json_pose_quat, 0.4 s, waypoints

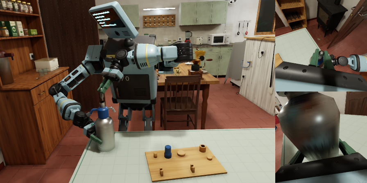R 503 -61 64, 37 88 -30, 92 -39 0, 96. L 497 -64 326, 61 -43 -66, -57 -82 -1, 16. Base. Camera 1352 264 610, -94 -16 -31, -16 99 -4
{"right": {"position": [0.503, -0.061, 0.064], "rotation": [0.326, -0.672, -0.446, -0.492], "gripper": 0.096}, "left": {"position": [0.497, -0.064, 0.326], "rotation": [0.121, 0.869, -0.276, 0.392], "gripper": 0.016}, "base": [0.000, 0.000, 0.000]}

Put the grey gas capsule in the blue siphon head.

{"right": {"position": [0.502, -0.061, 0.064], "rotation": [0.326, -0.673, -0.447, -0.492], "gripper": 0.080}, "left": {"position": [0.500, -0.066, 0.313], "rotation": [0.122, 0.871, -0.271, 0.391], "gripper": 0.000}}
